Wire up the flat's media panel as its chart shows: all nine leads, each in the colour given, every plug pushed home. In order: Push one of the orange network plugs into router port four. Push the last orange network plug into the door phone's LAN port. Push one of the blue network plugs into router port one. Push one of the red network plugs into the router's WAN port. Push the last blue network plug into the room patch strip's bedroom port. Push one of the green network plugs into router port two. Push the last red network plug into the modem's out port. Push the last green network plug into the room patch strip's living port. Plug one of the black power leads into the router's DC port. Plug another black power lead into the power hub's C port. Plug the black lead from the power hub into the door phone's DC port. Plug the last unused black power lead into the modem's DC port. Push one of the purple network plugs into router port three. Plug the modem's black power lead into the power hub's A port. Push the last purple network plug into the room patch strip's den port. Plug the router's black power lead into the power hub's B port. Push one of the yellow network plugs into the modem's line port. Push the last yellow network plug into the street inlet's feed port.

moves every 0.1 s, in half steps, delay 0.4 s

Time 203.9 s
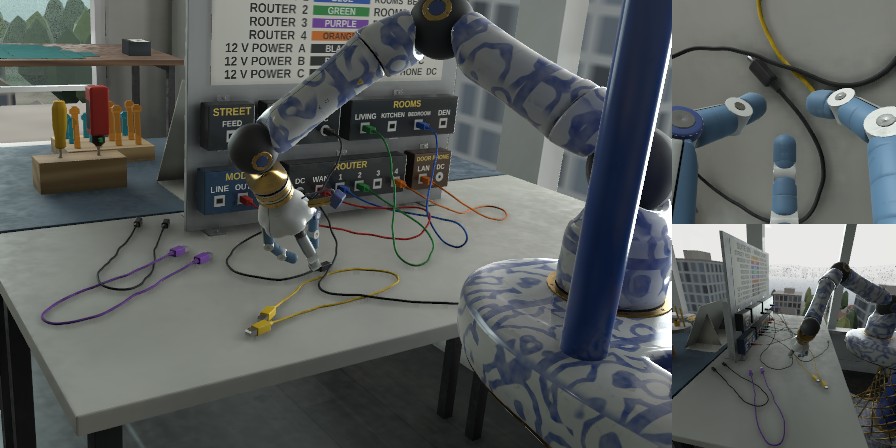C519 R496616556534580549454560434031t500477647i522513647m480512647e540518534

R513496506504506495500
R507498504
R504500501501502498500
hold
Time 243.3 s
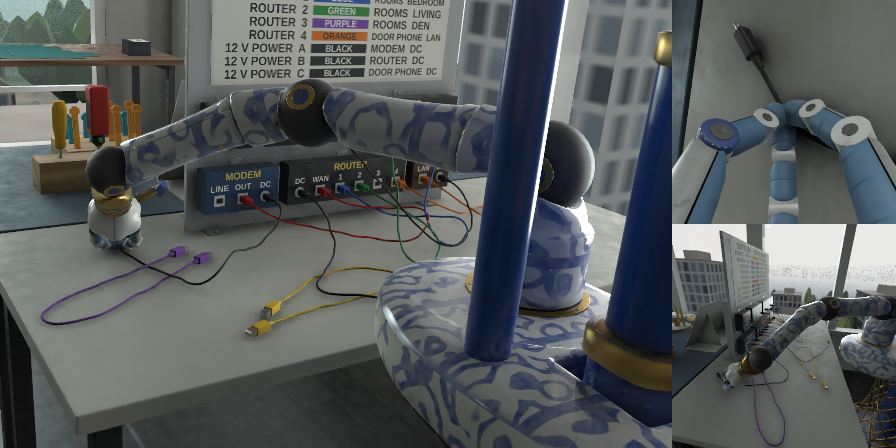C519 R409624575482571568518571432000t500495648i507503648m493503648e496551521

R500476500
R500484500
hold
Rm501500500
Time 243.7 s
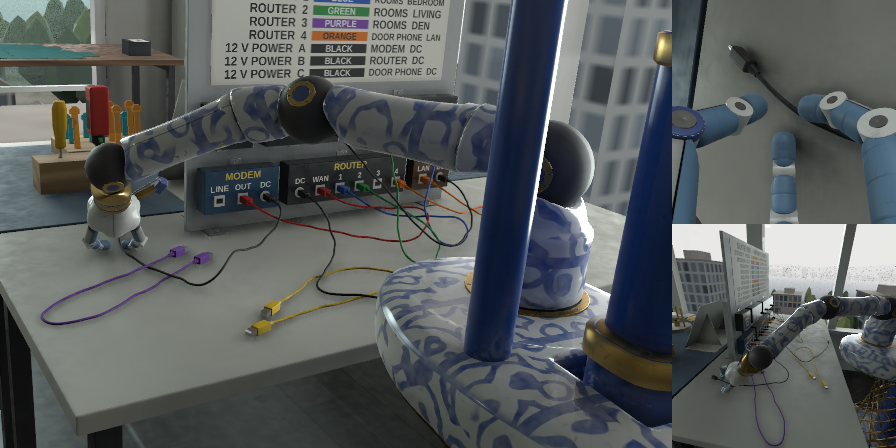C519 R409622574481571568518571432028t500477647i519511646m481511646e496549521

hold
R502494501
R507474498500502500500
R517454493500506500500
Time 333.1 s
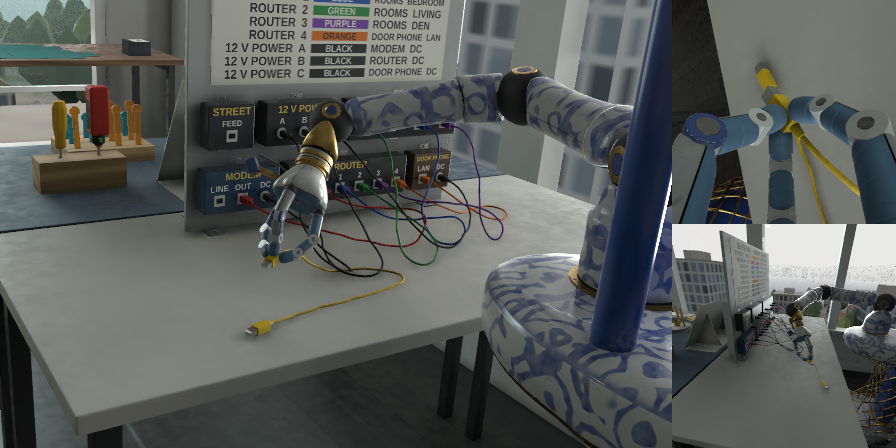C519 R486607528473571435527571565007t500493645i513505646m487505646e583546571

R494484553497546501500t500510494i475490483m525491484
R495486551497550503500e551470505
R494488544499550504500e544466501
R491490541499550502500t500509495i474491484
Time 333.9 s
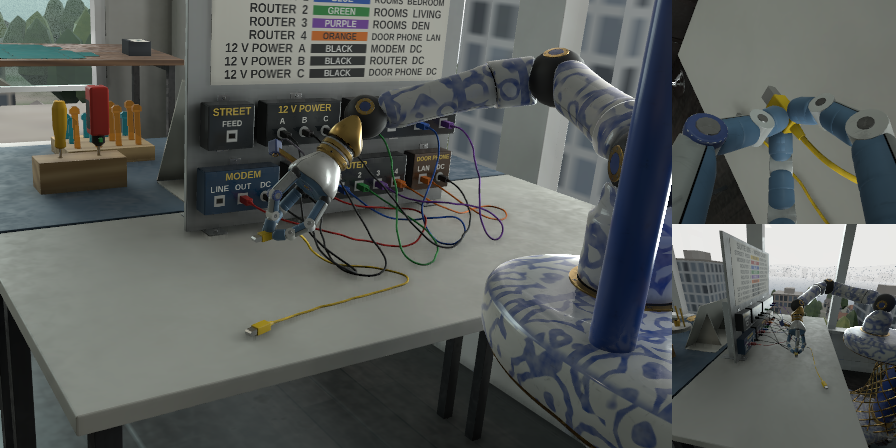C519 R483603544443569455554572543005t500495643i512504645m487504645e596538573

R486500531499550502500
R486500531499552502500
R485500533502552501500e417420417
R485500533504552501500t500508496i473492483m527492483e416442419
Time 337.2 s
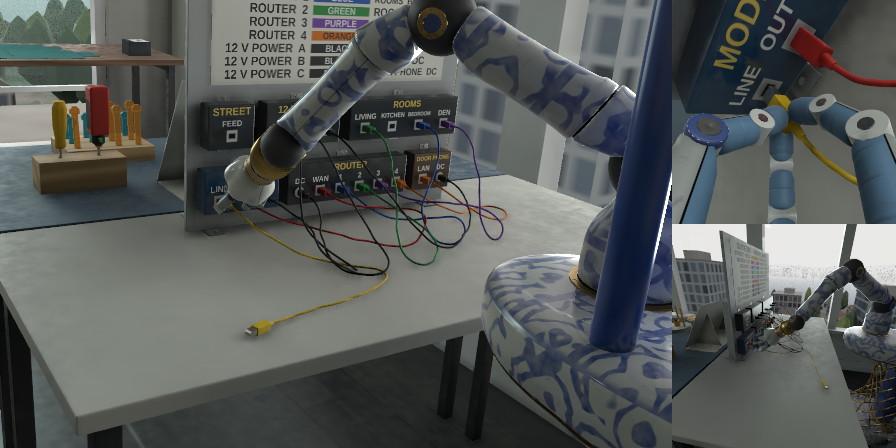C519 R458606591457560568534580451005t500494644i512505645m488505645e539516520

hold
R501500503t500502499m529494481
R506500495
R505502491e497496489
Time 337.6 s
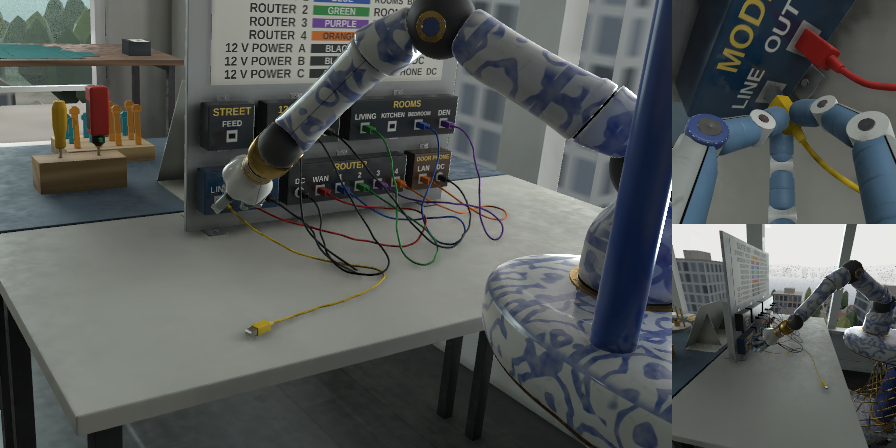C519 R457606592457560567534580450005t500495643i511507645m487505645e538517521

R501502490m529494481e495500488
hold
R499500502
R498500506
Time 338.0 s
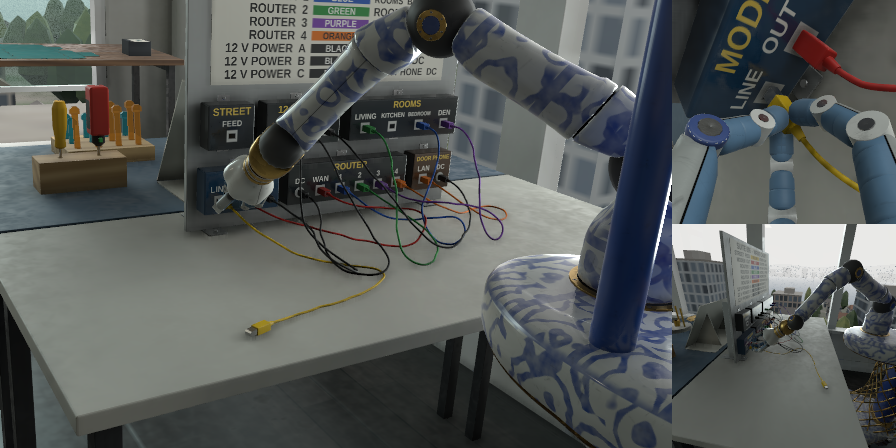C519 R458606592457560568534580450005t500495644i512506645m487505645e539516521

R496500507
R494500511
R494498511
R498498508
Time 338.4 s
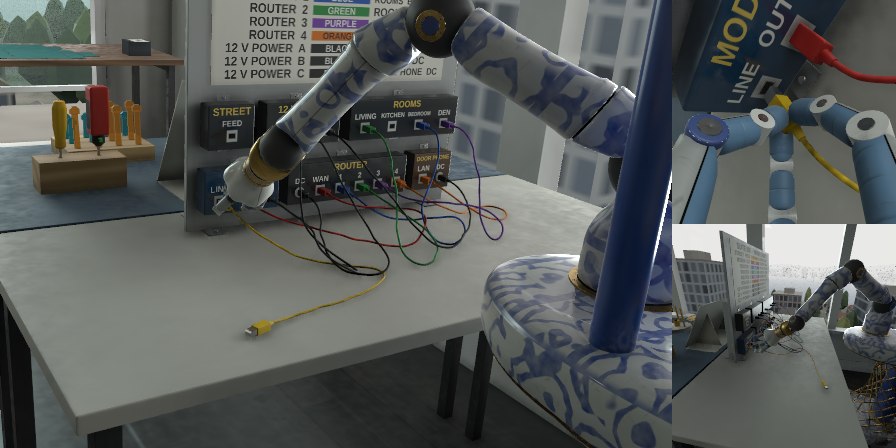C519 R458607591457560568534580451005t500495644i512506645m487505645e538516519

R498500506
hold
hold
Rt500504498i468490476m534491475
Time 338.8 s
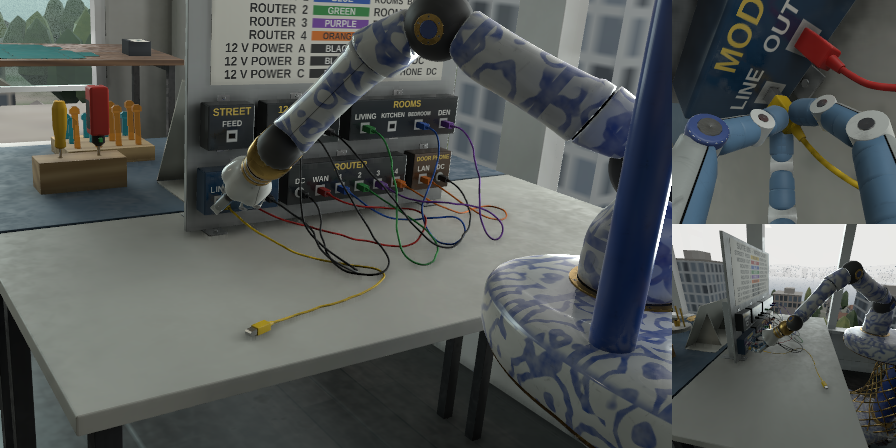C519 R456607592457560568534580450005t500495644i512506645m487505645e538517520

R498500508t500505498i466488474m535490473
R496500513t500506497i467489475m534491474
R493502515m534491475
R493500515
R493502517t500504498
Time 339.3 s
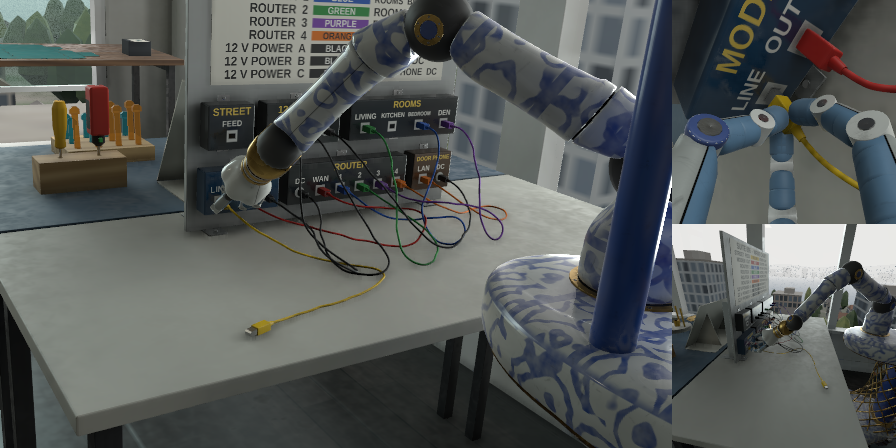C519 R456607592457560567534580450005t500495644i512506645m487505645e538517520

R491502520
R493502517m534491475
Rt500515489i472484479m528485480
Rm527485480
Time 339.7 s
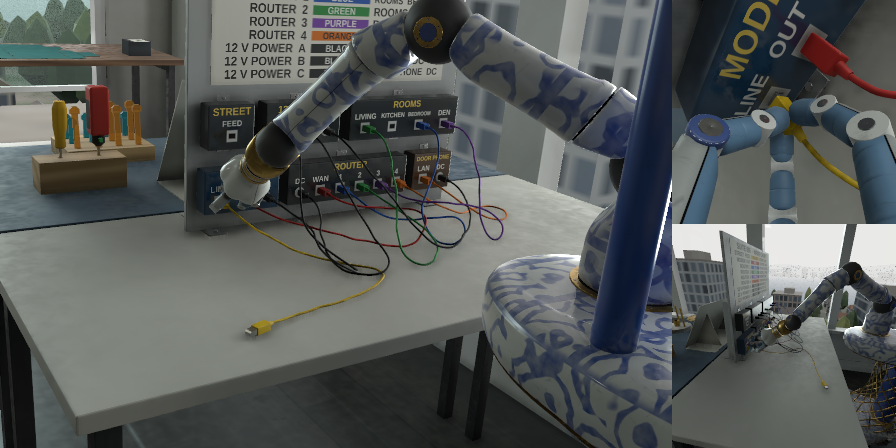C519 R456607594457560567534580450004t500496643i512506645m488505645e538518521

hold
Rt500512492i474486482m526487483
R498502506t500505497i487493494m512494494
R503502497t500499500i499500500m501500500
R506502495t500499500i501501500m500501500
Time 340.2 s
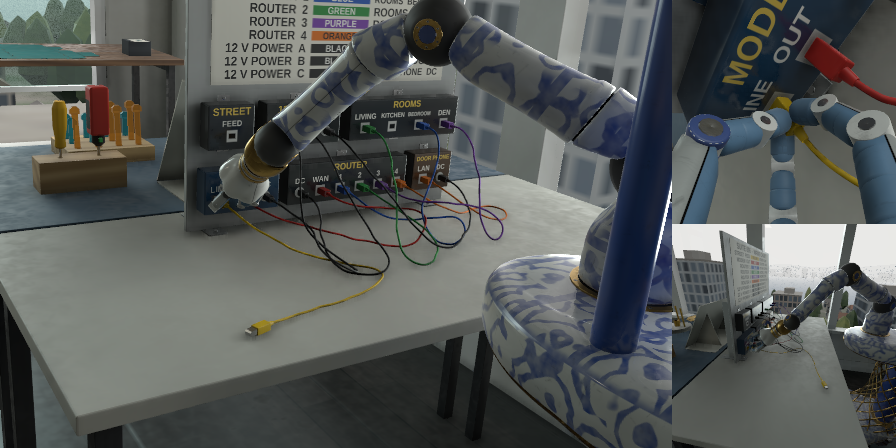C519 R455607595457560567534580450004t500497642i512506645m488506645e538519522

R503500497t500499500m499501500
R503500497t500499499i501501499m499501499
R504500493t500497499i503502499m498502499
R512490481t500485502i507505500m494506500
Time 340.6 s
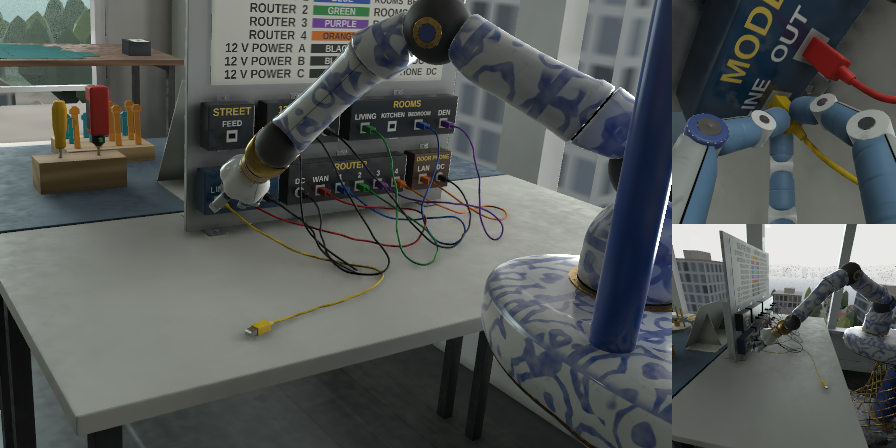C519 R456607594457560568534580450007t500495643i513506646m486506646e538519522

R522474465t500485503i506505501m493506501
R536458446500486500500t500488503i503503501m496504501
R548450427498466499500t500495502m500501501
R555456419494454498500
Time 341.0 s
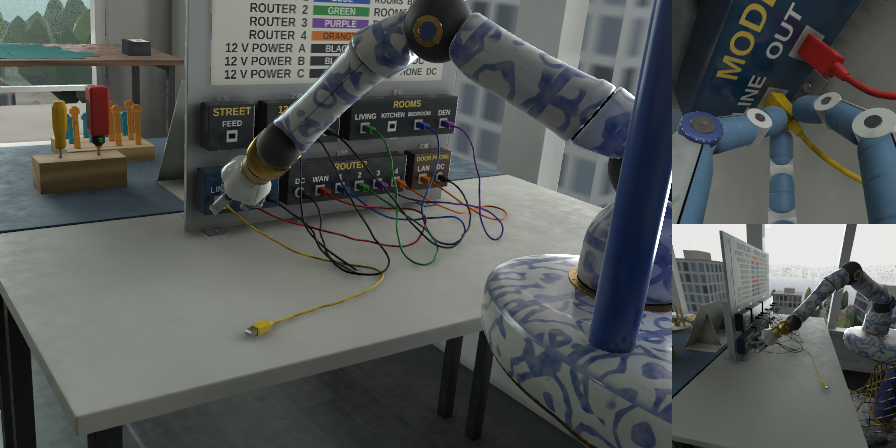C519 R457607593457560568534580450012t500493642i516507645m484507645e538518521

R552468422495446496500
R542482425495442496500
R534492427495442496500e595478584
R527498429497440497500e591498591
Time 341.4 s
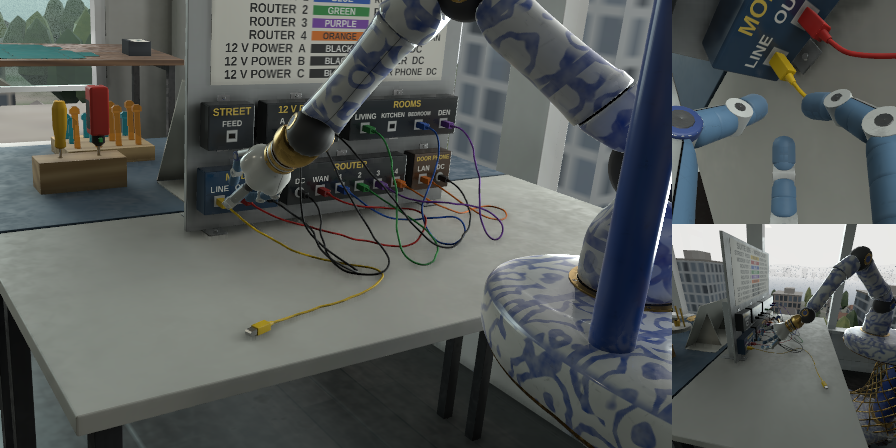C519 R465598579447560559542580457030t500478646i520511646m479512646e546503517

R522500431496440499500e586516592
R518502430496440499500e579530590
R517506434497440497500e572544585
R515508433497440497500
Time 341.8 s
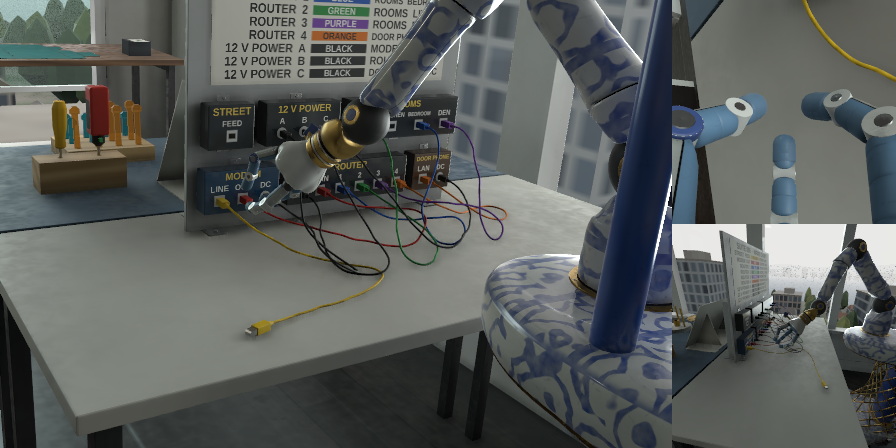C519 R474596562430564532560577476029t500478646i520511646m480512647e566492530

R513510433499440497500
R513512433499442497500
R512516428499442497500
R511522424501442498500
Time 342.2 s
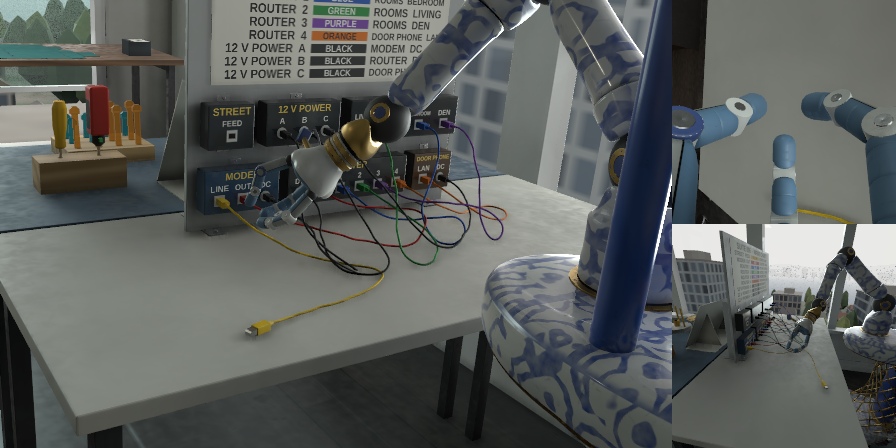C519 R478598545426567499567574504029t500478646i520511646m480512647e581497547

R509528419501442498500
R503542425501448498500
R495556442501458498500e458580520
R491552463501472498500e462568513
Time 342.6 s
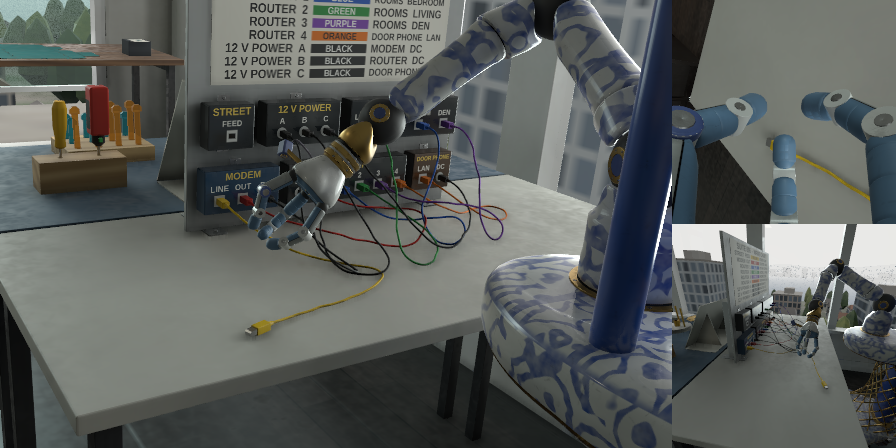C519 R482601529436569468561572532029t500478646i520511646m480512647e589510560

R491540481501488498500
R497524491
R499508497500500500500
hold
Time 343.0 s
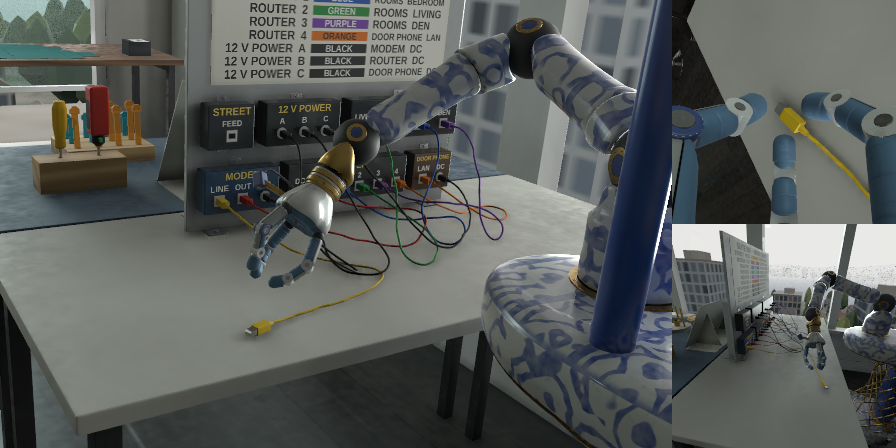C519 R482612513452571448547571553029t500478646i520511646m480512647e582527566

hold
R504504493
R509510484498498499500
R514516477
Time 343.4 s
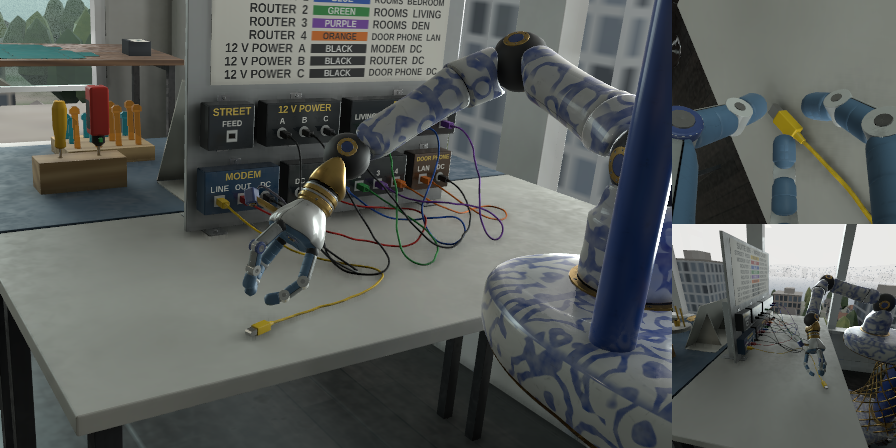C519 R481616512454571447546570554029t500478646i520511646m480512647e578532567

R514522475500498500500
R513524479
R509524486500498500500
R505520491
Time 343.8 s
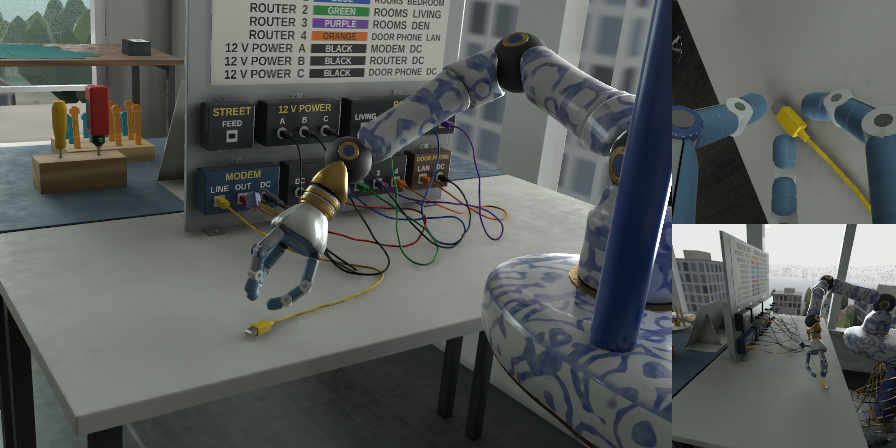C519 R483618509455571446546571554029t500478646i520511646m480512647e578533567

R501516496
R502512501
R501508503
hold
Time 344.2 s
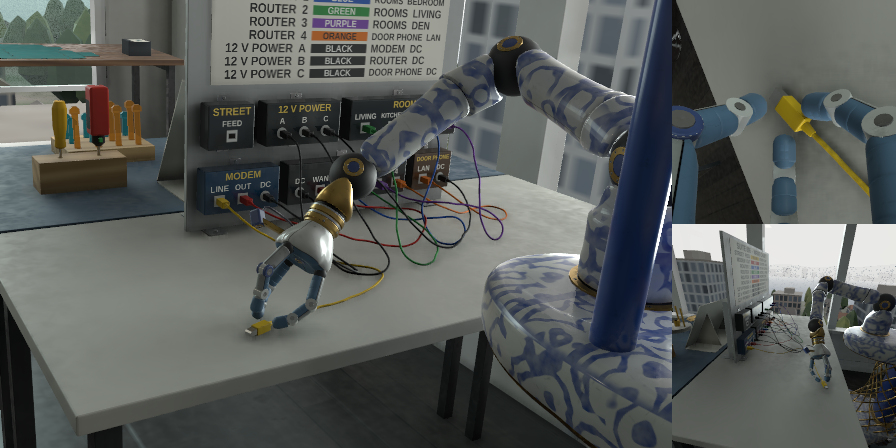C519 R485623505456571445545571555029t500478646i520511646m480512647e577534567

Ri500501501
Ri500502501m500503501
hold
Rt500502500i498501501m502502501
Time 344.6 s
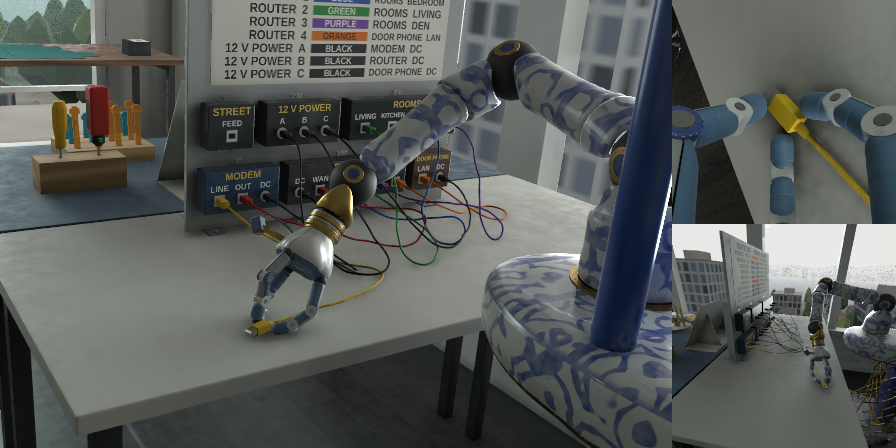C519 R485625505456571445545571555028t500478646i519510646m480509646e576536567

R498504499t500505500i496499500m505500500
R498506499i496499500m505499500
Rt500505500i496499500m505499500
R500504500t500505500i496500501m504500501
R500504500t500505500i496500501m504500501
Rt500505500i500502500m500503500
R499504497t500505500i501503500
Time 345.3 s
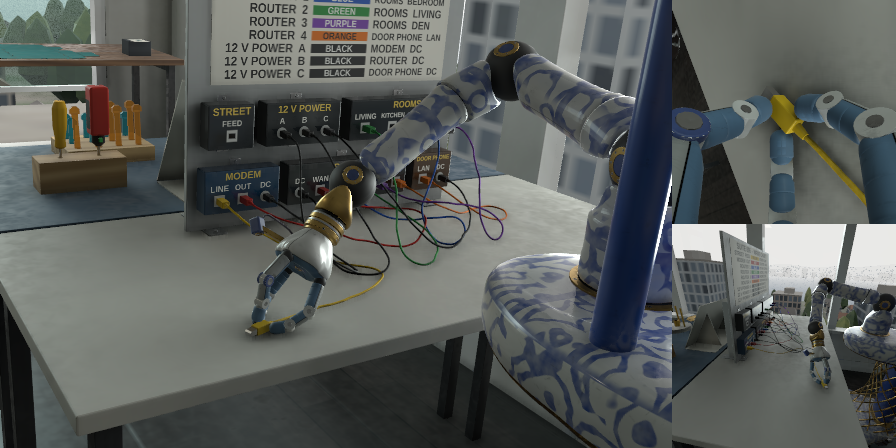C519 R485626505456571445545571555019t500482646i516507646m484507646e576536567

Rt500505500
Rt500500499i498502500m502502500
R500500500t500503498i493499498m506499498
R500488500t500506496i489496495m511496495
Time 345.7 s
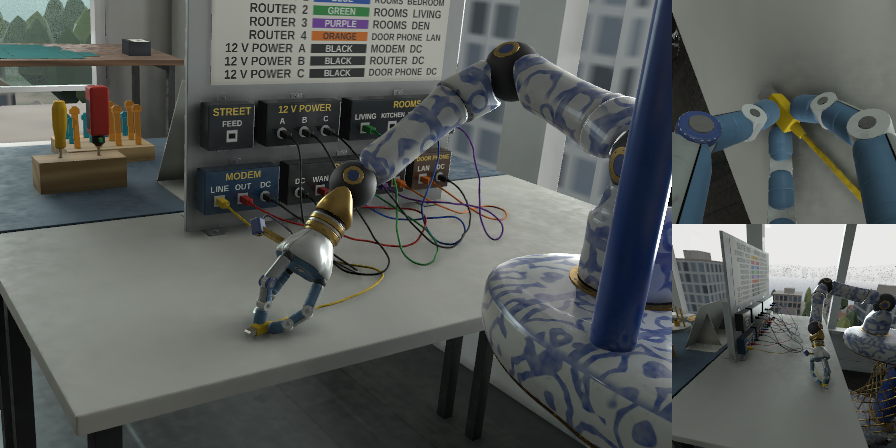C519 R485626505456571445545571555012t500488646i514506646m486505646e576536567

R500470500t500508496i487495494m513495494
R500446506i488494494
R502434513t500504498e525466500
R502440520i487495494e529476503
R500452525i487496494m513496494e526486504
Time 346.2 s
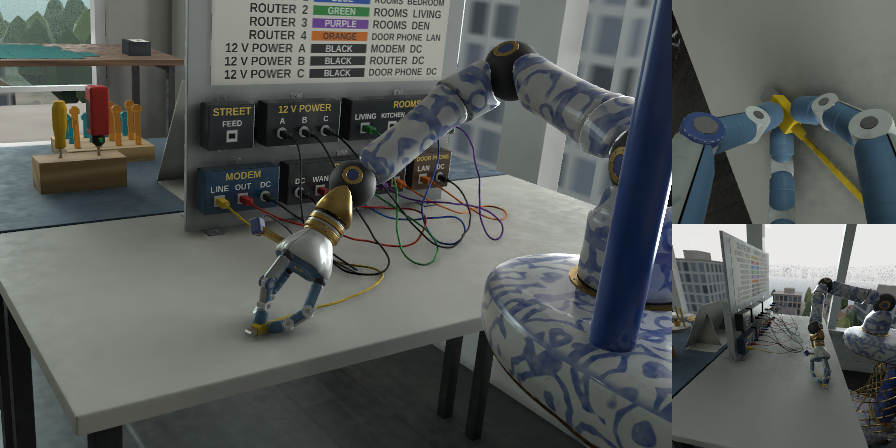C519 R485625505456571445545571555009t500492645i513506646m486506646e576536567

R499466523
R500480515
R500490508i487496493
hold
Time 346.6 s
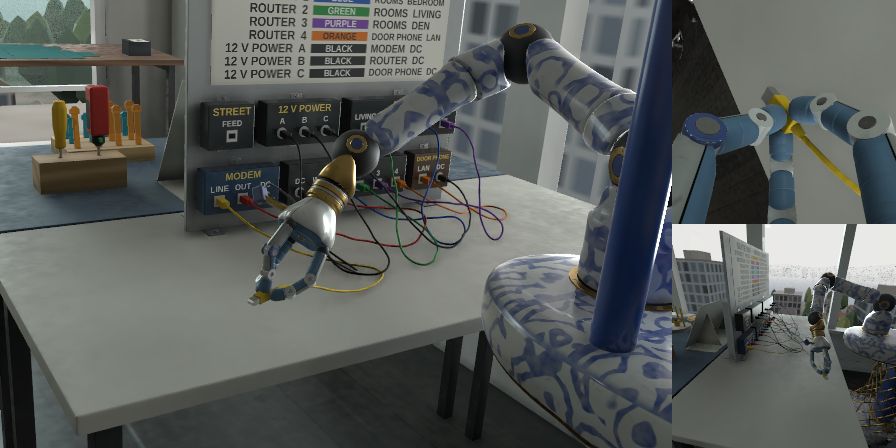C519 R486612508456571445545570555007t500493644i513505646m487505645e581528567

Rt500503498
Ri487497493
R501498503499502502500t500505497i484496491m516495491
R501488517499510502500t500511494i477492486m523491486
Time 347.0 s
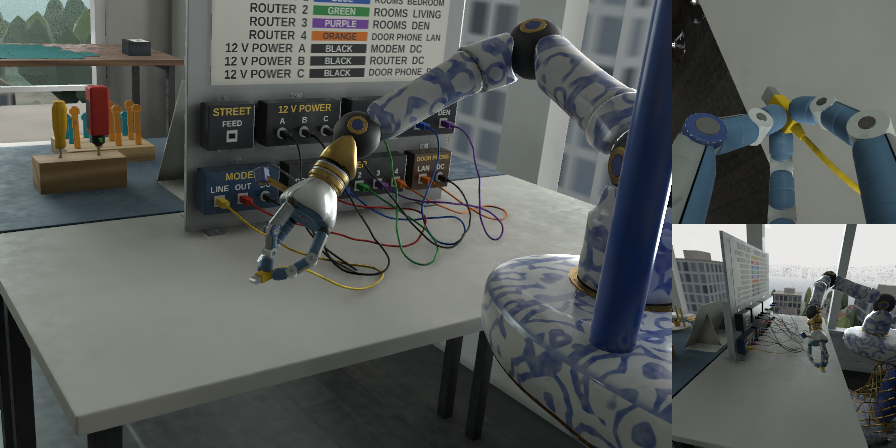C519 R485607512456571445545571555007t500493644i513505646m487505646e584527567

R501474536498518499500t500512494i476491485m524490484
R503458558498532499500t500511494i476491484m524490484
R503450570499544502500m525490484
R504450568499548504500i475491484
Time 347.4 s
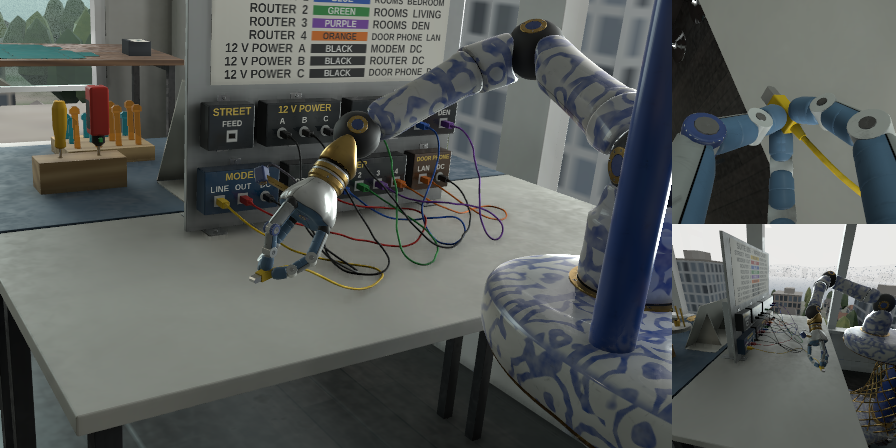C519 R485607512455570445545571554007t500493644i513505645m487505646e584527567

R502454561497550503500t500509495m525491484
R501460557497550501500
R502462553499550502500
R501462551499550502500
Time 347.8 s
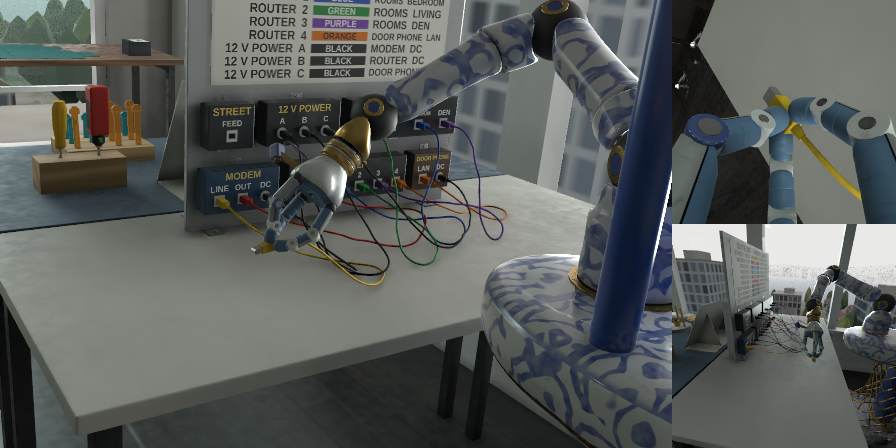C519 R485599524443570457556572542005t500495644i512505645m487505645e592516565

R501466549499550502500
R499468550501550503500
R495470551502550501500
R492474552502552501500m526492483
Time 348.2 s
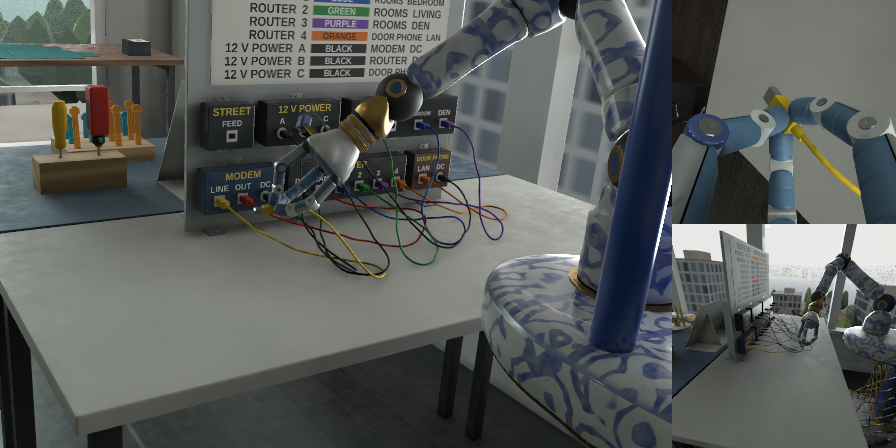C519 R485589538429568481566573517005t500495644i512505645m488505645e596500554

R489476555502552501500
R484478558503552499500
R479482560503552499500t500508495i474492483
R474486563504552499500e417504417
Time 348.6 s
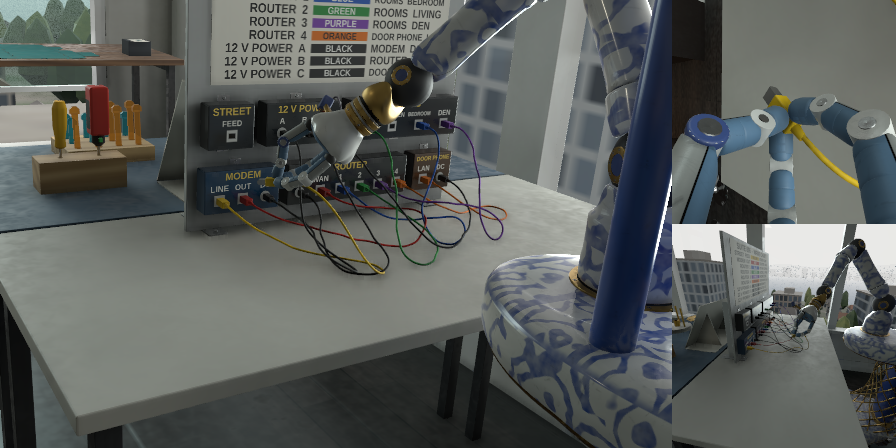C519 R485582550426567509566575491005t500495644i512505645m488505645e591486537

R469492564504552499500e405520416
R467500557504544499500m526492483e402534417
R464498547506534500500t500507496e419540443
R465500546504530499500e443540486
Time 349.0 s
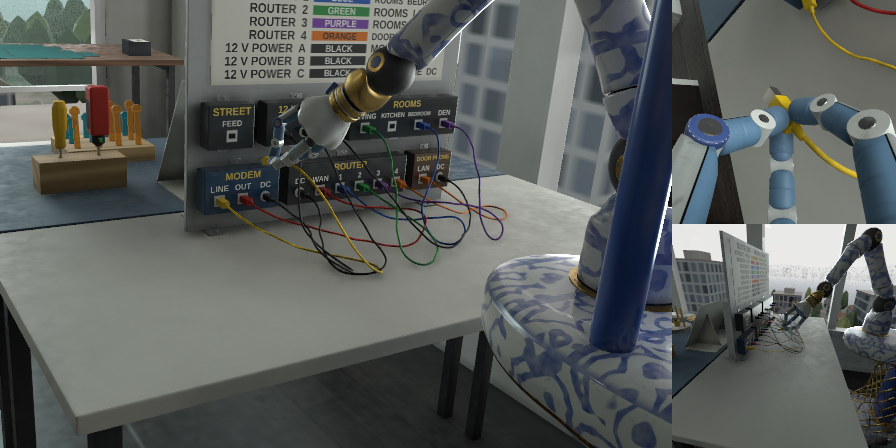C519 R481577564434566537556575466005t500495644i512505645m488505645e577480518

R464506549503524499500
R460508554503518499500
R464506547502510501500m527493482
R475504534500504500500
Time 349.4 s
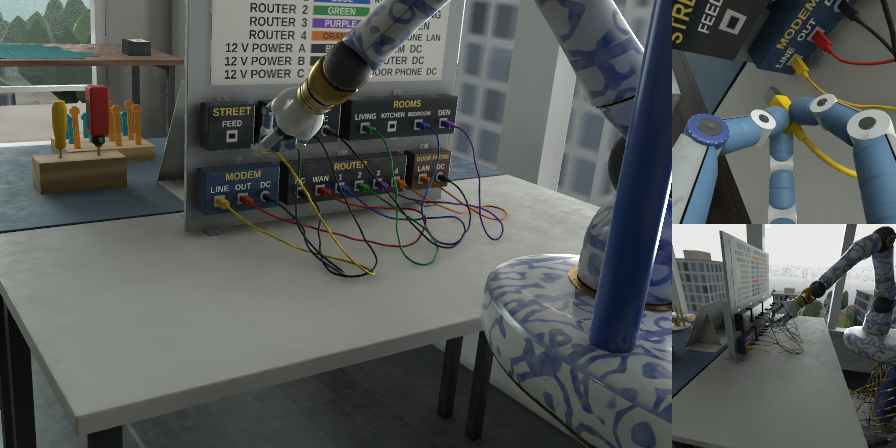C519 R474575578449564558541577451005t500495644i512505645m488505645e559486504

R486500519t500506497i474492483m527493483
Ri474493484m526493483
hold
Ri474493483
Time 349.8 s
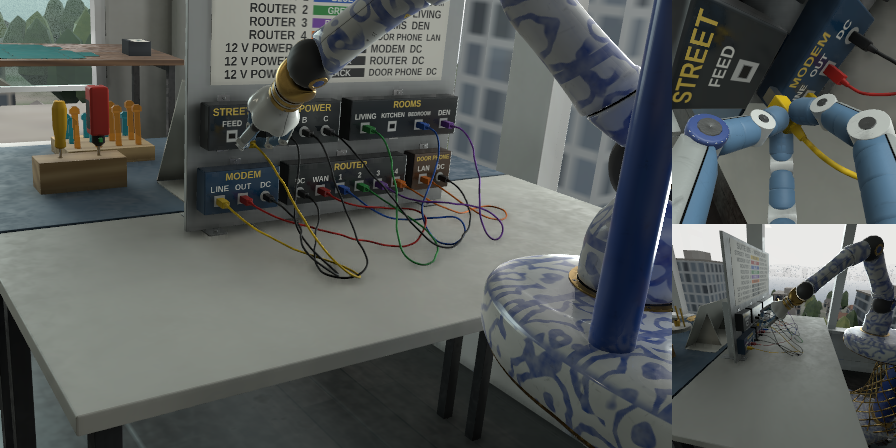C519 R467576589458563565534577447005t500495644i512505645m488505645e552494512

hold
Rt500506497m527493483
hold
R499500502504498501500
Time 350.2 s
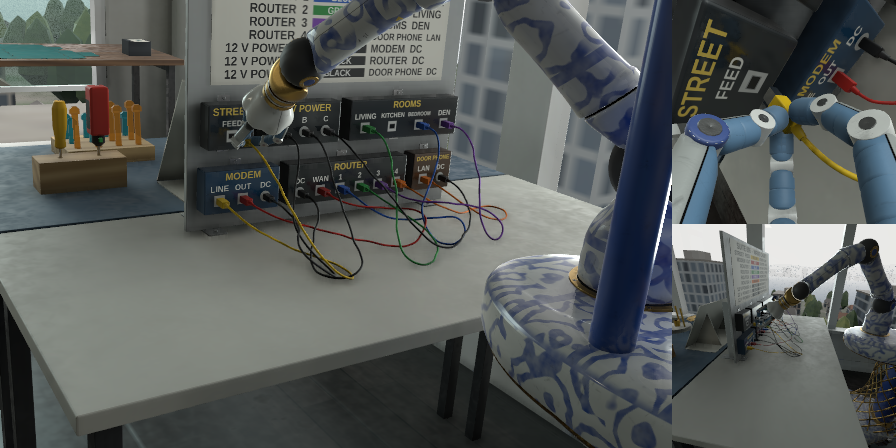C519 R465576592459563565534577447005t500495644i512506645m488505645e551496514

R496498505505496504500t500505497
R494498505505496504500
R494498505505496504500m527493482
hold
R498498499t500505498
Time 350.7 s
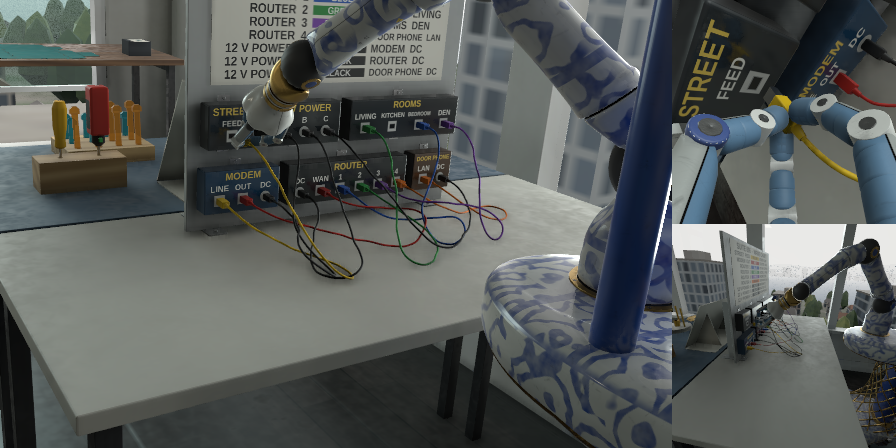C519 R465576592457562566534579448005t500495644i512506645m488505645e551496513

Ri473493483
hold
hold
Rt500504498
